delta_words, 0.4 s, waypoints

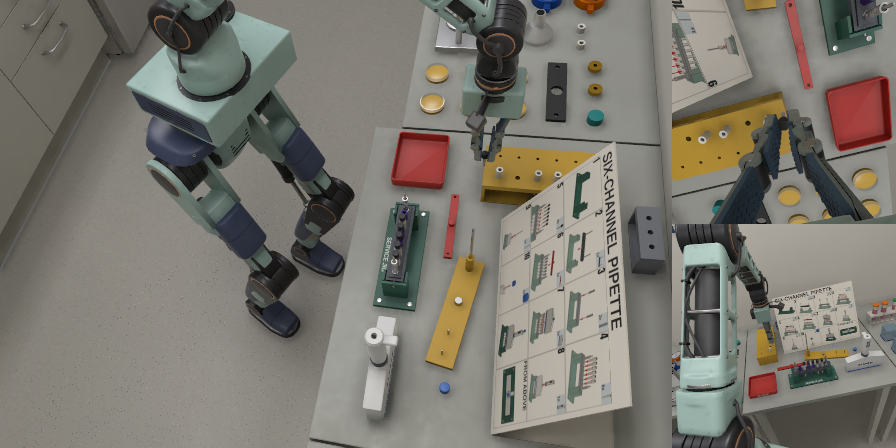R 151 908 695, -1 100 1, -98 -1 21, 11. Base. Camera 1079, -11 85 52, 99 13 0

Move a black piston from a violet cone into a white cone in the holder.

R right 35 down 15 away 17 tipright 1 close 3 B500500500
